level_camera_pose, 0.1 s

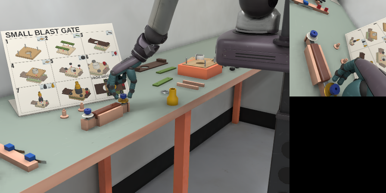R -77 382 1145, -1 100 1, -100 -1 -6, 29, tips 15 24 125, 24 68 125, 7 68 126, -10 42 59, -22 40 53. Base. Camera 448, 0 32 95, 100 0 0
R481596536499600501400499494029t500500500i500500500m500500500r500500500l500500500 B500500500

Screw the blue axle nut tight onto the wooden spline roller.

R481596536499600500416499445029t500501500i499502500m500501500r500499505l501499504
